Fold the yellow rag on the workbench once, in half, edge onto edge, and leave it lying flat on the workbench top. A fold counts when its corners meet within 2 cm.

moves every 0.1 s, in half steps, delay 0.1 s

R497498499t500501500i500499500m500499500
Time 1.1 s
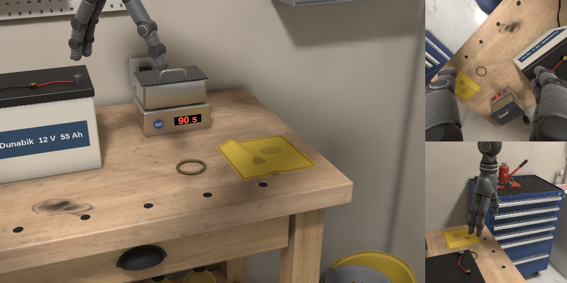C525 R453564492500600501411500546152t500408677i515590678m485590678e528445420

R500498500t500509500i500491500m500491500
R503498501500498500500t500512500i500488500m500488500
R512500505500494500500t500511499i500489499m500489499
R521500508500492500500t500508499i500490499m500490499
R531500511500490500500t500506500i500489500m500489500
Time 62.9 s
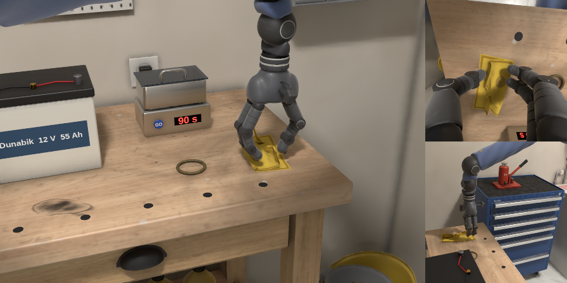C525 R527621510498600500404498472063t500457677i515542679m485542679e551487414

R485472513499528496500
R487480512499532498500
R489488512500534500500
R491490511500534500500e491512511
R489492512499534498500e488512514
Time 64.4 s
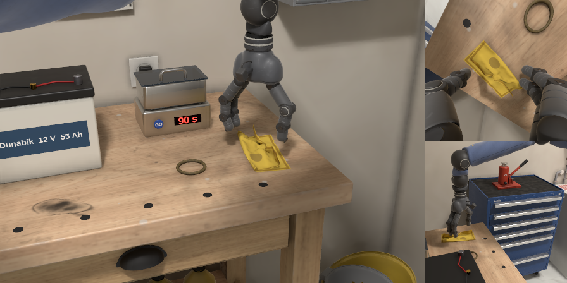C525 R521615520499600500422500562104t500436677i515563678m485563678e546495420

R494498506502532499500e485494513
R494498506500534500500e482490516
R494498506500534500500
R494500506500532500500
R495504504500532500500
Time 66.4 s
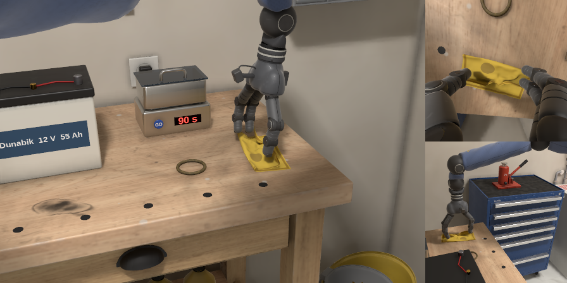C525 R521623523481598495464498593104t500436677i515562678m485563678e543503423

R519506500498500507500
R517506501
R518506503
R515504502
R515504500
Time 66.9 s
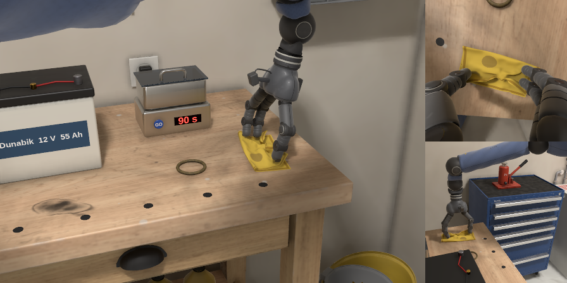C525 R527625523476597494464497593104t500436677i515562678m485563678e541505424

R513504500
R506500500
R502498499
hold
hold
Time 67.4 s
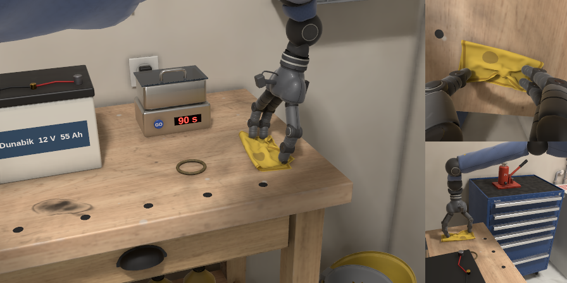C525 R530627524476597494464497593104t500436677i515562678m485563678e541506425

hold
hold
R496500499
hold
R497502499
R497502499
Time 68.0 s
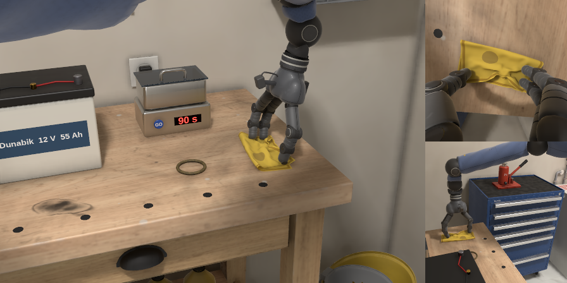C525 R530627524476597494464497593104t500436677i515562678m485563678e540506425

R497496499m500499500
R497496497
hold
hold
hold
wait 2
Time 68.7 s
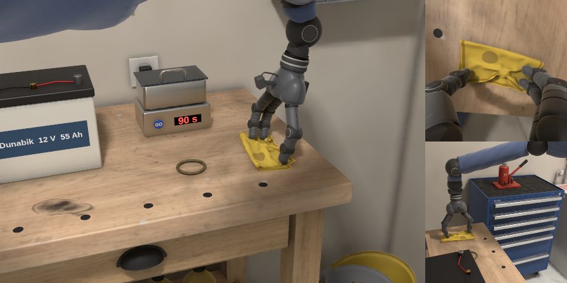C525 R530627524477597494464497593104t500436677i515562678m485562678e541506425

hold
R497498499t500498500i500502500m500502500
R497500499i500503500m500503500
R497500497t500498500
R497502497m500503500
Rt500499500m500503500
R496500499t500497500i500503500m500506500
Rm500507500
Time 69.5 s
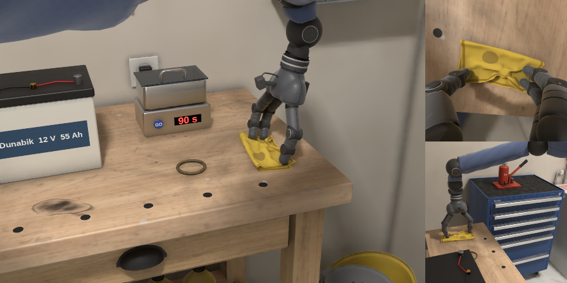C525 R530627524476597494464497593108t500434677i515565678m485564678e541507424

Rm500507500
hold
Rt500497500i500503500m500506499
Rt500496500m500505499
Rt500496500
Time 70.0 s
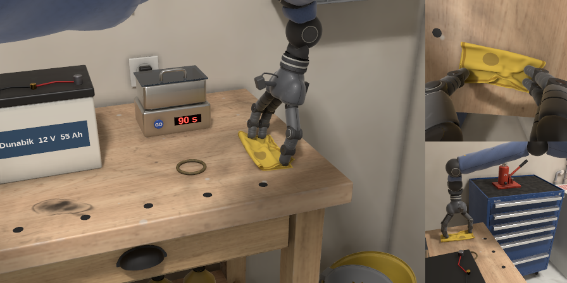C525 R530628524476597494464497593118t500430677i515569678m485573678e540507425

Rt500496500i500502500m500499500
Rt500494500i500504500m500499501
R497500497i500503500
hold
Rt500497499i500502499m500500501
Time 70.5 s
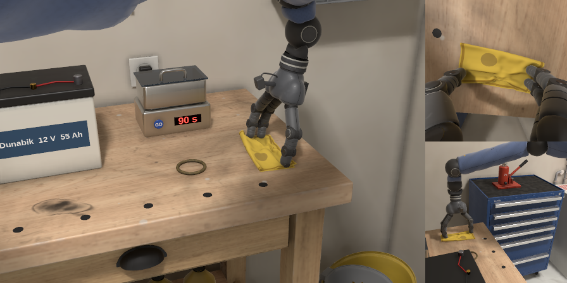C525 R530628524477597494464497593127t500424677i515573678m485574678e541507425

Rt500496499i500503499m500502500
Ri500503500
Rt500500501m500503500
R497498499
Rt500500501i500502500m500505500
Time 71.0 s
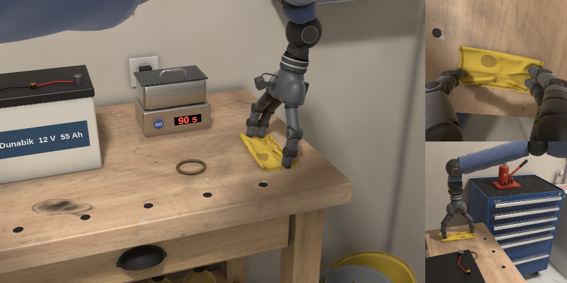C525 R530628524476597494464497593133t500420676i515576678m485576678e541507425

R496500499t500499500m500503500
Ri500502500
hold
hold
Rm500499500
Rt500501500
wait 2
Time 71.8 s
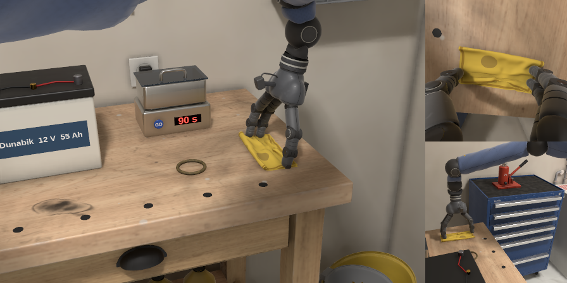C525 R530628524477597494464497593137t500419676i515579678m485580678e540507425

hold
R497494497m500498500
R497486497502500499500
R497474497501502497500m500499500
R495460497503500495500
R493446498503500489500
R491434497504500484500
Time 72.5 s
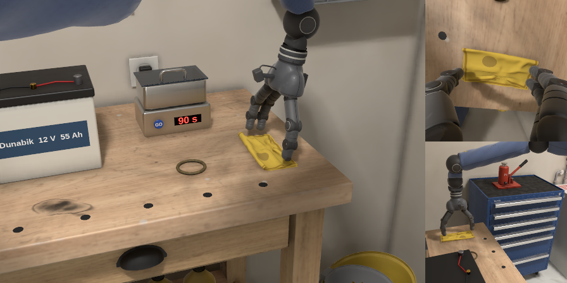C525 R529620524481598496464497593135t500420677i515579678m485578678e544501422

R484426496504500480500
R484428496506500479500e501444496
R484438496505500482500
R489450497504500484500e489458505
R491468499e486466509
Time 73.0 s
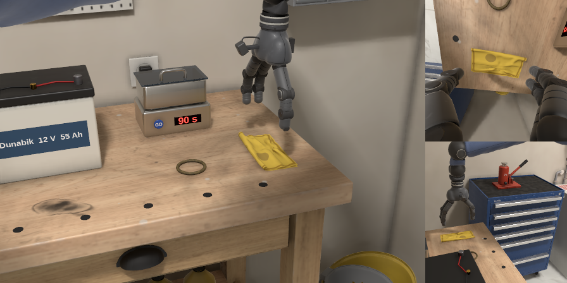C525 R527603523499600501464499593135t500420677i515579678m485578678e545486419

R496484499e489476505
R496492499
hold
R497496499
hold
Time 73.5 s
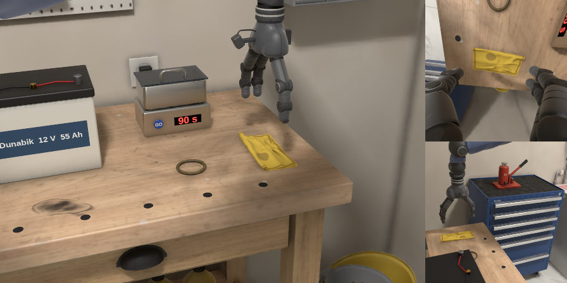C525 R527601523499600501464499593135t500420677i515579678m485578678e544482420

hold
hold
hold
hold
hold
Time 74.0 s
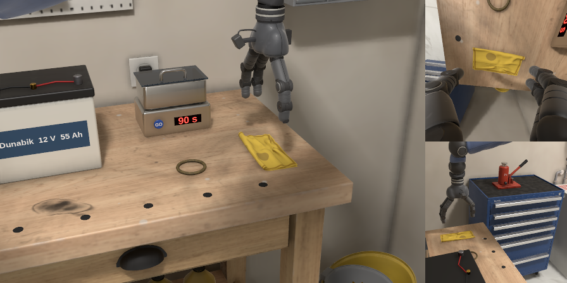C525 R527601523499600501464499593135t500420677i515579678m485578678e544482420

hold
hold
hold
hold
hold
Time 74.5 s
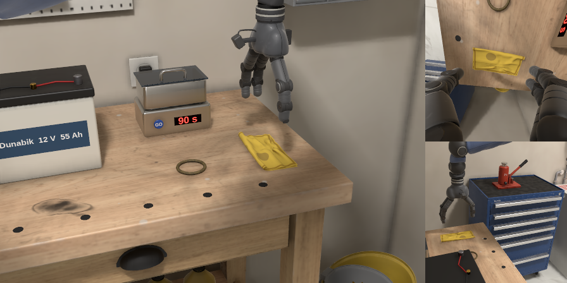C525 R527601523499600501464499593135t500420677i515579678m485578678e544482420

done
